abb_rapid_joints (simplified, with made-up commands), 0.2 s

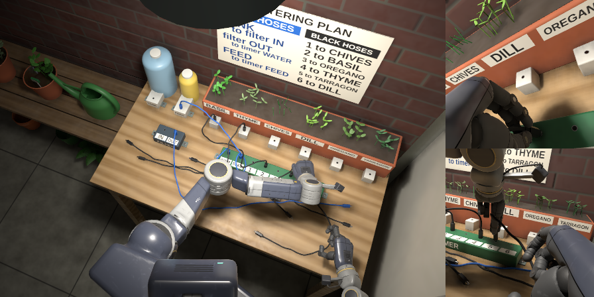R joints 70 14 -50 107 70 -74 -21, 471 -165 962, 18 64 -74, 87 24 42, 26, tips 17 19 107, 16 76 107, 6 43 74, -10 40 66, -21 39 60. L joints -3 78 -86 55 37 -89 95, 634 11 931, 6 3 -100, -81 -58 -6, 0, tips 14 -38 124, 24 -54 125, 6 -49 125, -10 -42 60, -22 -40 55. Torso joints 589. Base. Camera 25 -100 2372, 33 27 -91, 61 -79 -2
T_ROB_R: MoveAbsJ [70.1,13.6,-50.5,107.3,69.6,-73.9,-21.1], v10, fine, tool0;
T_ROB_R: g_MoveTo 25.8;
T_ROB_R: Set_thumb [16.6,18.6,106.5];
T_ROB_R: Set_index [16.3,75.5,107.5];
T_ROB_R: Set_middle [6.3,43.3,74.3];
T_ROB_R: Set_ring [-9.8,40.0,65.8];
T_ROB_R: Set_little [-21.0,38.8,59.7];
T_ROB_L: MoveAbsJ [-2.7,77.9,-85.5,54.8,36.9,-88.7,95.0], v10, fine, tool0;
T_ROB_L: g_MoveTo 0.0;
T_ROB_L: Set_thumb [14.5,-38.3,124.0];
T_ROB_L: Set_index [24.0,-54.1,125.2];
T_ROB_L: Set_middle [6.3,-49.2,124.8];
T_ROB_L: Set_ring [-9.7,-41.9,60.3];
T_ROB_L: Set_little [-21.7,-40.3,54.8];
Set_torso [588.6];
Set_base [0.0,0.0,0.0];

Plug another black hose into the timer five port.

T_ROB_R: MoveAbsJ [70.1,13.7,-50.5,107.3,69.6,-73.8,-21.0], v10, fine, tool0;
T_ROB_R: Set_thumb [15.6,19.0,106.9];
T_ROB_R: Set_index [16.2,74.7,107.4];
T_ROB_R: Set_middle [6.3,43.3,74.4];
T_ROB_R: Set_ring [-9.9,40.9,65.2];
T_ROB_R: Set_little [-21.6,38.7,59.8];
T_ROB_L: MoveAbsJ [-3.0,77.7,-85.5,53.9,36.9,-88.1,94.7], v20, fine, tool0;
T_ROB_L: Set_thumb [15.2,-41.8,123.1];
T_ROB_L: Set_index [23.7,-52.1,124.6];
T_ROB_L: Set_middle [6.1,-48.0,124.3];
T_ROB_L: Set_little [-21.5,-40.3,54.9];
Set_base [-0.2,0.1,0.0];
